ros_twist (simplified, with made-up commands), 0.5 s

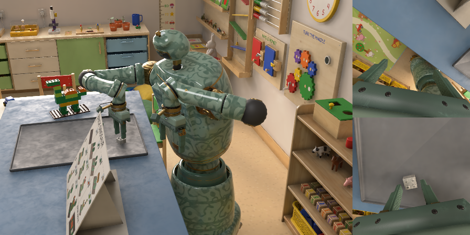R 414 -76 49, 0 -1 -100, 5 -100 1, 45. L 393 300 163, 0 0 -100, 0 -100 0, 110. Base. Camera 1141 1390 893, -52 -74 -43, -82 58 0

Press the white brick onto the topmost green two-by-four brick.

right_twist: {linear: {x: 0.000, y: 0.005, z: -0.038}, angular: {x: 0.00, y: 0.00, z: -0.02}}
right_gripper: {position: 0.045}
left_twist: {linear: {x: 0.000, y: 0.000, z: 0.000}, angular: {x: 0.00, y: 0.00, z: 0.00}}
left_gripper: {position: 0.110}
cmd_vel: {linear: {x: 0.000, y: 0.000}, angular: {z: 0.000}}
